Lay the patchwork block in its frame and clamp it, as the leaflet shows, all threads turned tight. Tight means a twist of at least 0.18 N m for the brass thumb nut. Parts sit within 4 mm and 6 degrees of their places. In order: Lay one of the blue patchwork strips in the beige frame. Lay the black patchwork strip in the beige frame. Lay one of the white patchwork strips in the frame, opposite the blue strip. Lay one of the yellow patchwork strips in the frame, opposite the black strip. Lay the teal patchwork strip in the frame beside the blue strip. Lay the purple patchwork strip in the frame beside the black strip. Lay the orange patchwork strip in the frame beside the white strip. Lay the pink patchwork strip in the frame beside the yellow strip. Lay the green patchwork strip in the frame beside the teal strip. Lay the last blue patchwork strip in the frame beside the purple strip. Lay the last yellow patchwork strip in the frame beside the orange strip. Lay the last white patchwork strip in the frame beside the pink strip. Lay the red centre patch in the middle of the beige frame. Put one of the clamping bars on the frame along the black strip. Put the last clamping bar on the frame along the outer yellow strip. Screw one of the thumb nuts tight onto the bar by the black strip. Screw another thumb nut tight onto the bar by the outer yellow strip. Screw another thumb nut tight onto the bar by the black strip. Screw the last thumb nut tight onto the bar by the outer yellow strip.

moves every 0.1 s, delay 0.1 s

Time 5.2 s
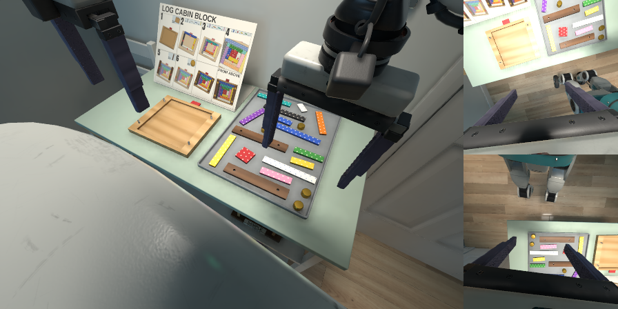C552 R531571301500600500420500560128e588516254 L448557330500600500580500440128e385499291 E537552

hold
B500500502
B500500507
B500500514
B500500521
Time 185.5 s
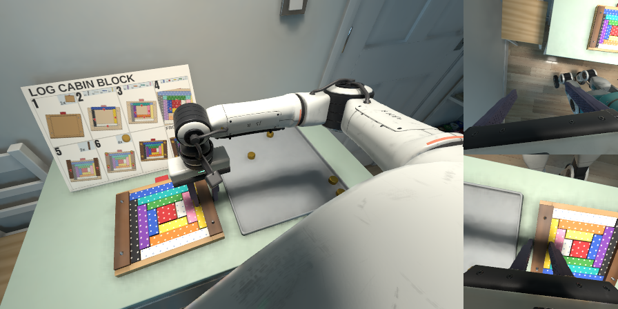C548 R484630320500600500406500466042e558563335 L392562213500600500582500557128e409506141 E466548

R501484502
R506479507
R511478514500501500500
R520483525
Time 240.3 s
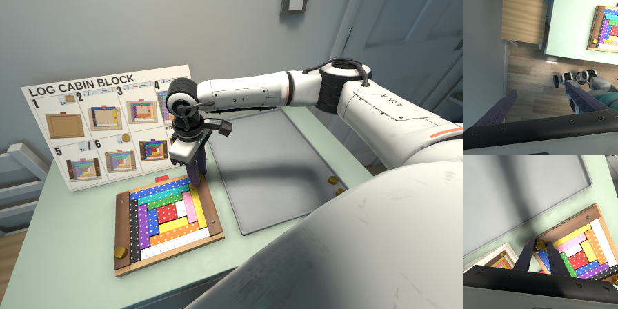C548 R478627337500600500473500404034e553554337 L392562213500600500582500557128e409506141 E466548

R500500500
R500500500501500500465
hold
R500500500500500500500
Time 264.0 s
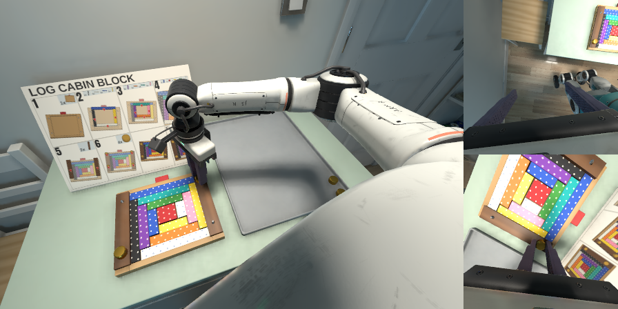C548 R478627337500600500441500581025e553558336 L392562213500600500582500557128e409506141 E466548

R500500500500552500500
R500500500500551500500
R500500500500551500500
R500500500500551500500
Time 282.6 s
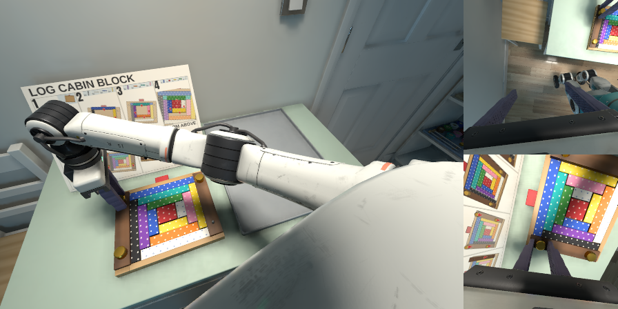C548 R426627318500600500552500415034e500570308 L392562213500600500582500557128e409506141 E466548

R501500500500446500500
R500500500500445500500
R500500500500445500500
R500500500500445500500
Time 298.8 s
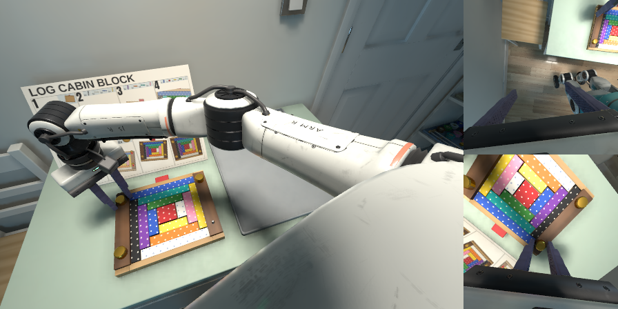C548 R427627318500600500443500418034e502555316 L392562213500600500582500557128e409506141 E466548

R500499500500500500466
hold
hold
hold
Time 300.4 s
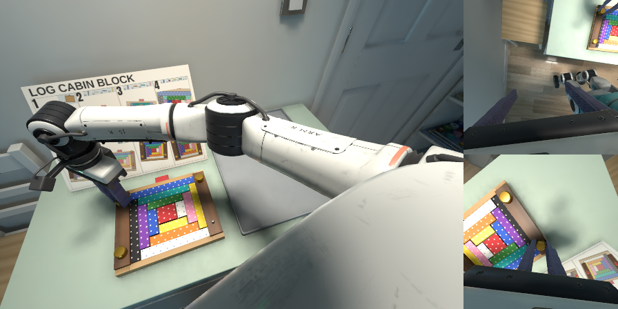C548 R427627318500600500413500548025e502558315 L392562213500600500582500557128e409506141 E466548

R500501500500555500500
R500501500500555500500e500507497
R500501500500555500500
R500501500500555500500
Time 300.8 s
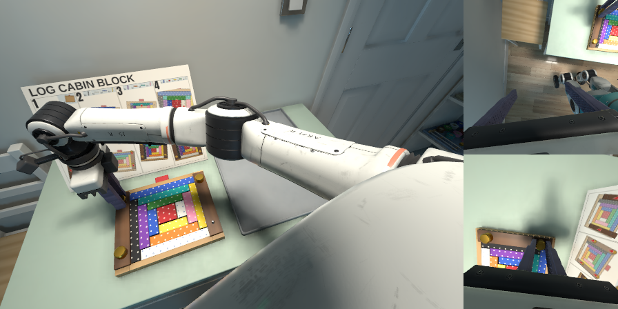C548 R427627318500600500477500597025e502560314 L392562213500600500582500557128e409506141 E466548

R500501500500556500500
R500501500500556500500
R500501500500555500500
R500501500500555500500e500508496
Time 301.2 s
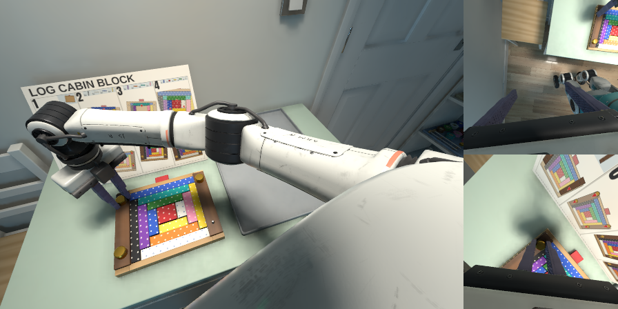C548 R427627318500600500557500582025e501562313 L392562213500600500582500557128e409506141 E466548

R500501500500556500500
R500501499500556500500
R500501499500555500500
R500501499500555500500
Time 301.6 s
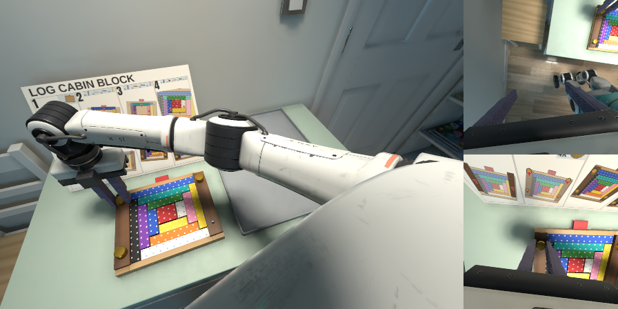C548 R427627318500600500599500513025e501565312 L392562213500600500582500557128e409506141 E466548

R500501499500555500500
R500501499500555500500
R500501499500555500500e499509494
R500501499500556500500
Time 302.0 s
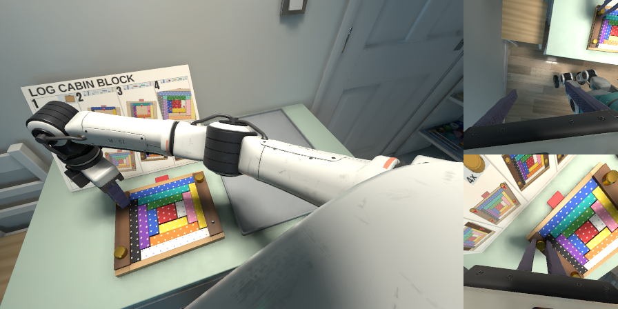C548 R427627318500600500577500436025e501567310 L392562213500600500582500557128e409506141 E466548

R500501499500552500510
R500501500500532500509
R500501500500511500500
hold
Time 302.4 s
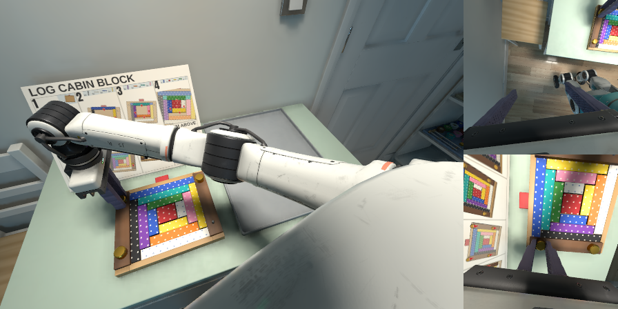C548 R427627318500600500527500404034e500569308 L392562213500600500582500557128e409506141 E466548

hold
hold
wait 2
R500500500500479500500
R500500500500458500500
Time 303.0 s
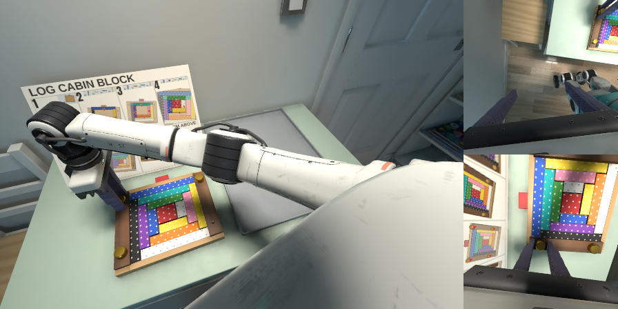C548 R427628318500600500527500404034e500569308 L392562213500600500582500557128e409506141 E466548

R500499500500450500500
R500499500500449500500
R499500500500448500500
R499500500500449500500
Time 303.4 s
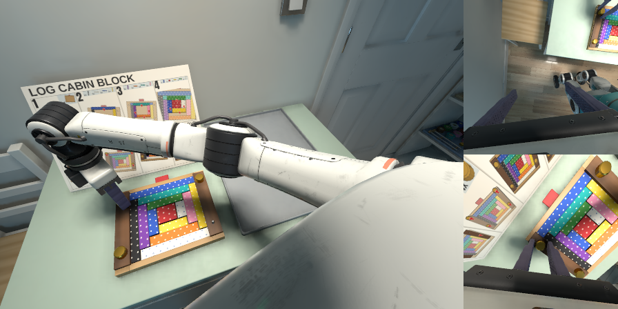C548 R427628318500600500587500451034e501566311 L392562213500600500582500557128e409506141 E466548

R500500500500449500500
R500500500500449500500
R500500500500449500500e502498502
R500500500499449500500
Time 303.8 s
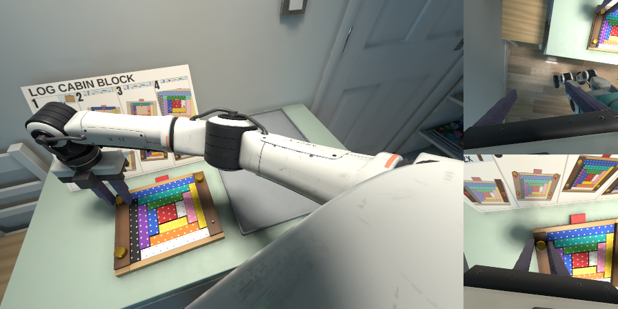C548 R427627318500600501599500517034e501564312 L392562213500600500582500557128e409506141 E466548

R500500500499449500500
R500500500500449500500
R500500500500449500500
R500500500500449500500
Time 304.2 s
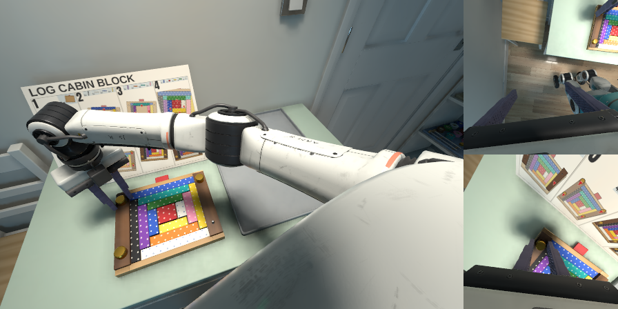C548 R427628318500600500559500581034e501563313 L392562213500600500582500557128e409506141 E466548

R500500500500449500500
R500499500500449500500
R500499500500449500500
R500500500499449500500e500498501
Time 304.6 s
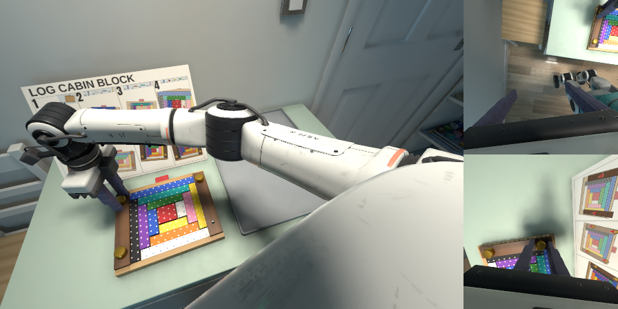C548 R427627318500600501477499597034e502560314 L392562213500600500582500557128e409506141 E466548

R500501500499449500500
R500500500500449500500
R500499500500449500500
R500500500500449500500
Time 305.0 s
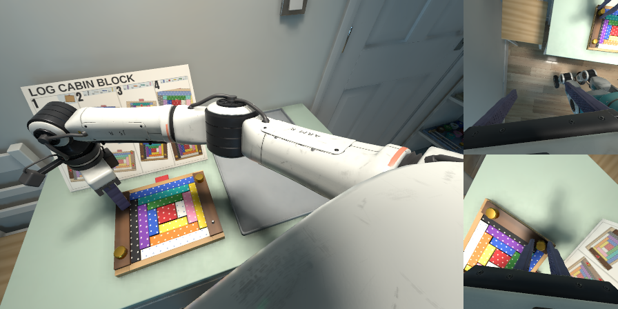C548 R427628318500600500421500562034e502559315 L392562213500600500582500557128e409506141 E466548

R500501500500449500500
R500500500500449500500
R500499500500449500500
R500500500500452500500
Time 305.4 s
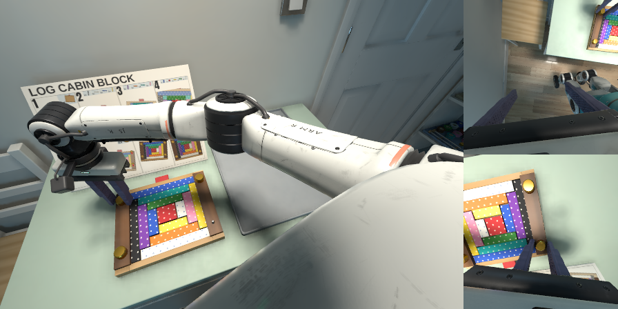C548 R427628318500600500401500489034e502557315 L392562213500600500582500557128e409506141 E466548

R500500500500470500500
hold
R500500500
R500500500500500500466
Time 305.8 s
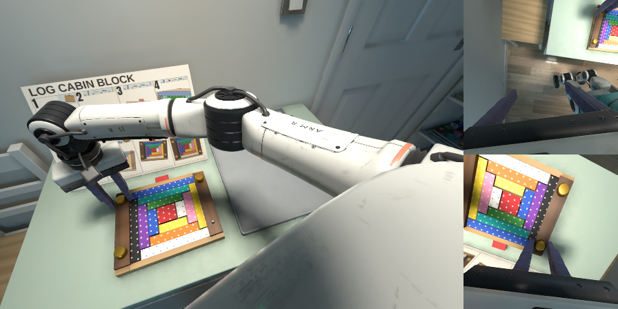C548 R427627318500600500416500446034e502556316 L392562213500600500582500557128e409506141 E466548

hold
hold
hold
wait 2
R500500500500504500500
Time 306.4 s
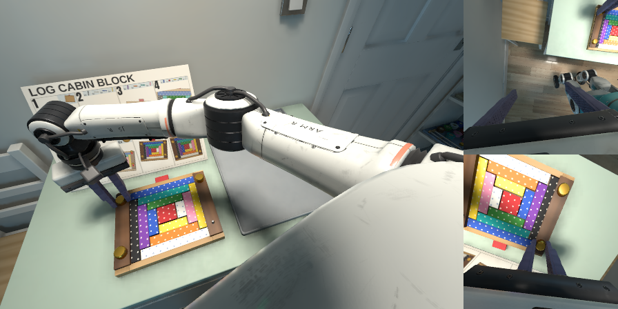C548 R427627318500600500416500446024e502556316 L392562213500600500582500557128e409506141 E466548

R500501500500522500500e499506498
R500501500500541500500
R500501500500550500500
R500501499500552500500
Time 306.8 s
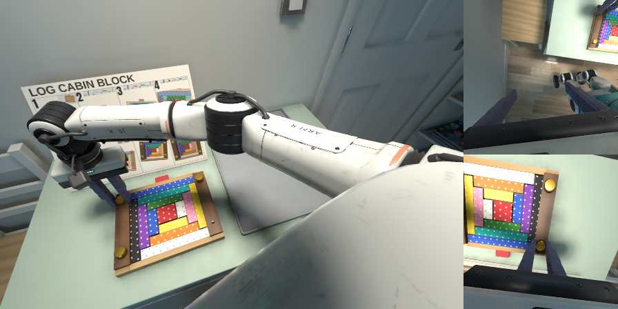C548 R427627318500600500403500475024e502557315 L392562213500600500582500557128e409506141 E466548

R500501499500552500500
R500501499500552500500
R500501500500552500500
R500501500500552500500
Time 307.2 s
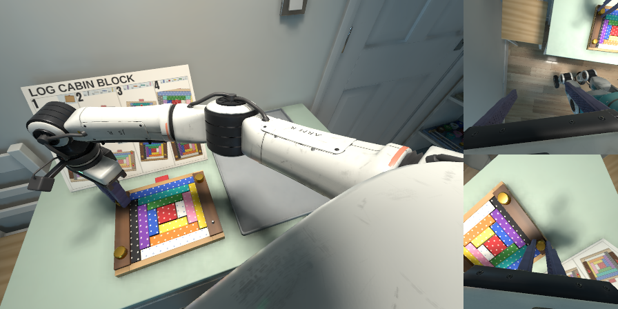C548 R427627318500600500414500551024e502558315 L392562213500600500582500557128e409506141 E466548

R500501500500552500500
R500501500500553500500
R500501500500553501500e502508499
R500501500500552501500
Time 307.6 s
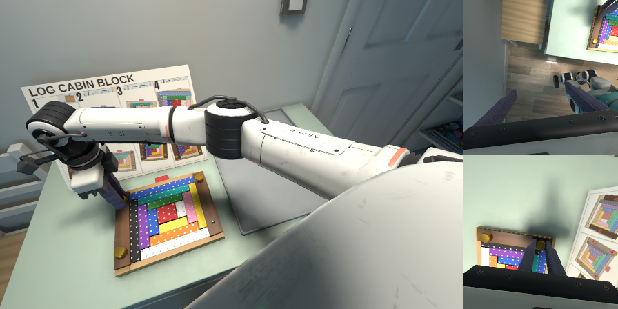C548 R427627318500600500476500597024e501560314 L392562213500600500582500557128e409506141 E466548

R500501500500552500500
R500501500500552500500
R500501500500552500500
R500501500500552500500
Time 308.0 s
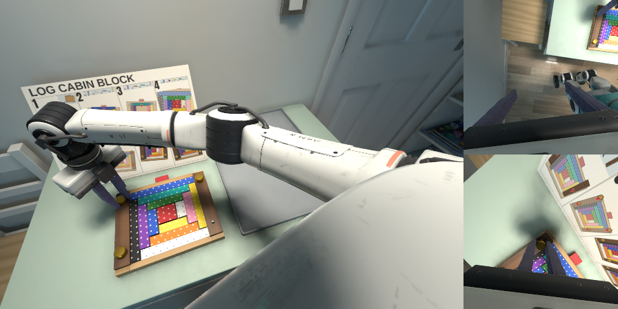C548 R427628318500600500551500586024e502562313 L392562213500600500582500557128e409506141 E466548

R500501500500552500500
R500501500500553500500e499507496
R500501500500553500500
R500501500500548500500
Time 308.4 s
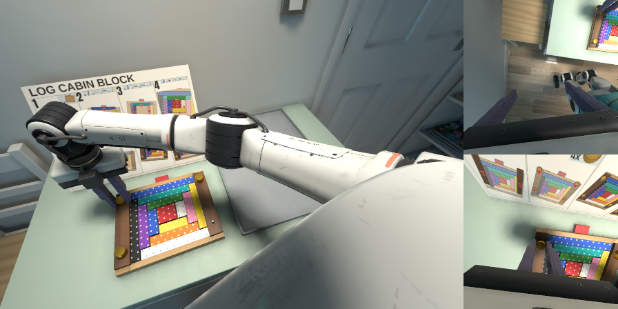C548 R427628318500600500597500524024e501564312 L392562213500600500582500557128e409506141 E466548

R500501500500530500500
R500501500500511500500
hold
hold
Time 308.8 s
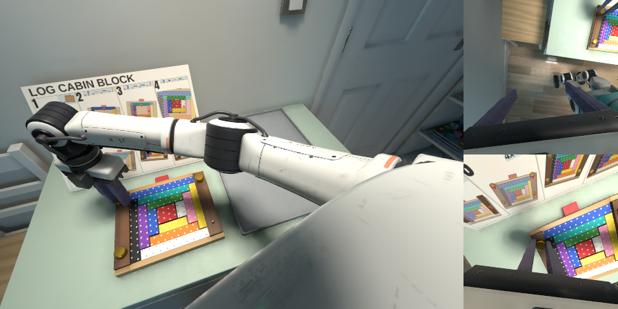C548 R427627318500600500598500479024e501565311 L392562213500600500582500557128e409506141 E466548

hold
R500501500500515500500
R500501500500526500500
R500501500500520500500
hold
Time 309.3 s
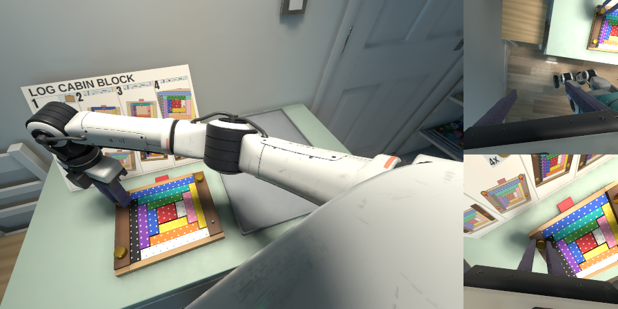C548 R427628318500600500592500461025e501566311 L392562213500600500582500557128e409506141 E466548

hold
hold
R500500500500524500500
R500500500500547500500e500508495
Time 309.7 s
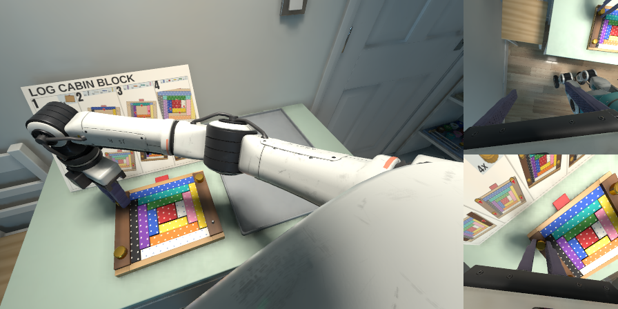C548 R427628318500600500589500455025e501566311 L392562213500600500582500557128e409506141 E466548

R500500500500555500500
R500500500500552500510
R500500500500534500500
hold
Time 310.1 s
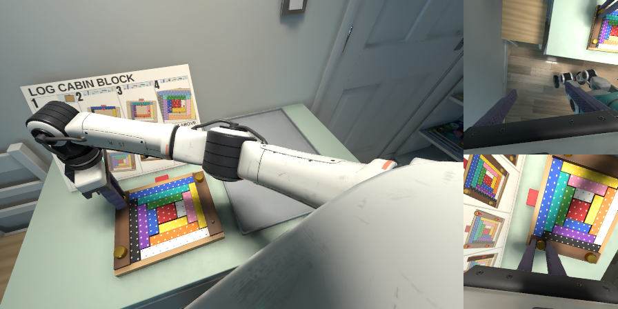C548 R427627318500600500537500407025e501569309 L392561213500600500582500557128e409506141 E466548

hold
R500500500500501500500
R500500500
hold
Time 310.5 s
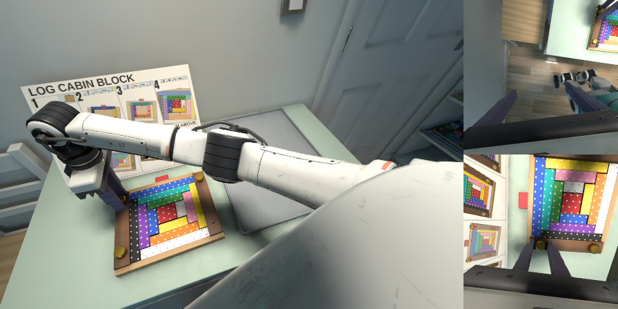C548 R427627318500600500527500404035e501569309 L392561213500600500582500557128e409506141 E466548

hold
R500492500
R503484500500499500500
R512481501500496500500
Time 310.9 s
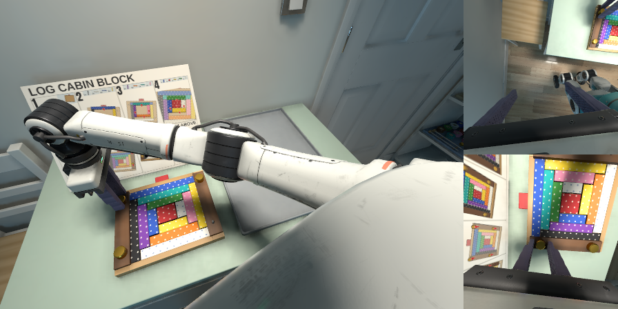C548 R427625318500600500527500404035e501569309 L392561213500600500582500557128e409506141 E466548

R524483502500493500500
R538488502500489500500
R548493503500486499500
R553498504499484499500e547509526
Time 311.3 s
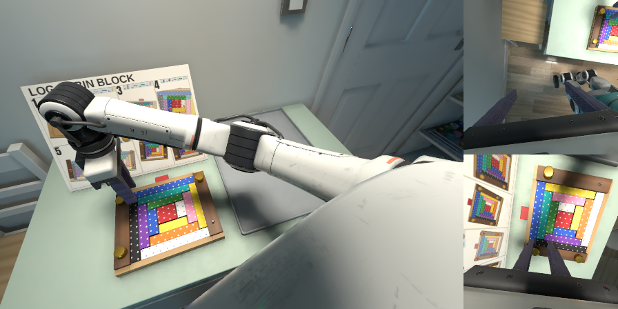C548 R439619319499600501539501408035e510571316 L392561213500600500582500557128e409506141 E466548

R554500504499483499500e553497530
R555501503500483499500e555486530
R555500502499484499500e556481526
R555500502499484499500e556479521
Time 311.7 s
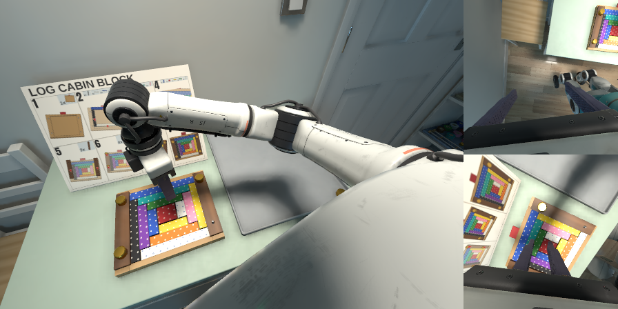C548 R463618320499600501560502420035e532571328 L392562213500600500582500557128e409506140 E466548

R555501503499484499500e555481514
R554501503499484499500
R554500503499484499500
R554500503499483499500
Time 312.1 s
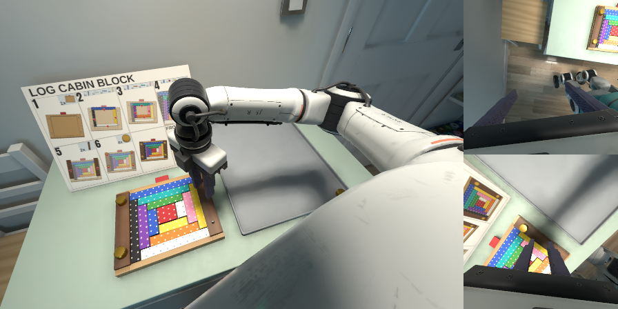C548 R486619322499600501578501437035e557564334 L392562213500600500582500557128e409506141 E466548

R554500504499483499500
R554501503499484499500
R554500503500484499500
R554500503500484499500
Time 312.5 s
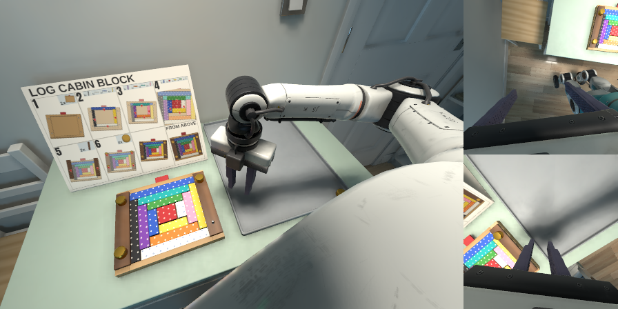C548 R510619323499600500591500458035e582560331 L392562213500600500582500557128e409506141 E466548

R554500504500484499500
R554500504500484500500
R554500503500484500497
R554500503500484499500
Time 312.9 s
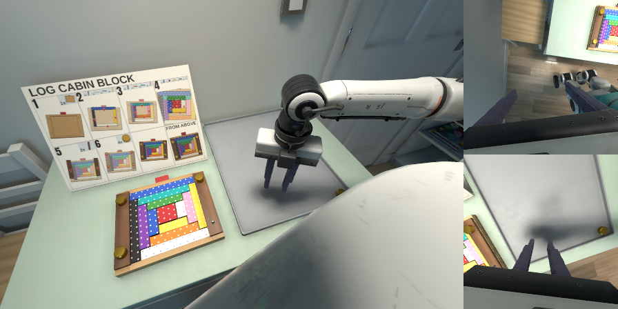C548 R534619325499600500598501482035e606549318 L392562213500600500582500557128e409506140 E466548

R554500503499484499500
R554500504500484499500e529465453
R554500504500484500500
R554501503500483500500
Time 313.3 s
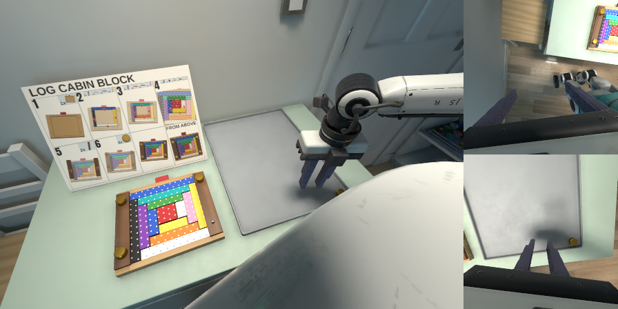C548 R557619326500600500600500506032e622533298 L392562213500600500582500557128e409506141 E466548

R553503503500484499500
R544508503500486499500
R534512503500488499500
R519515501
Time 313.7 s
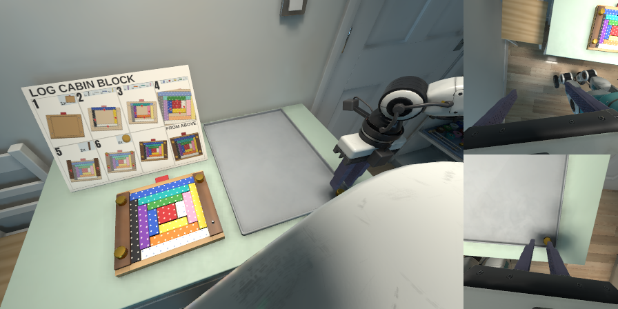C548 R577615332500600500596500528032e626515286 L391555218500600500582500557128e408499145 E466548

R507515500500498500500
R501511500
hold
R500501501
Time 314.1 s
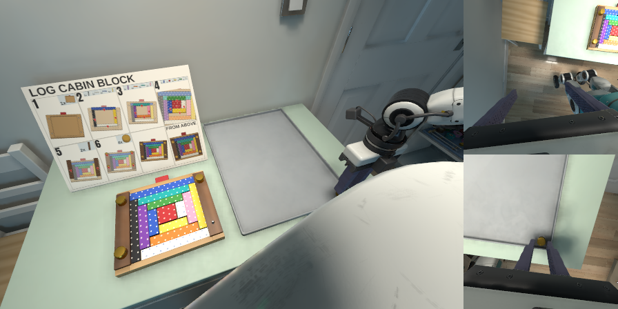C548 R581627327500600500595500531032e627521281 L392562213500600500582500557128e409506141 E466548

hold
R500500500
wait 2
R500504500
R500508500
R500511500
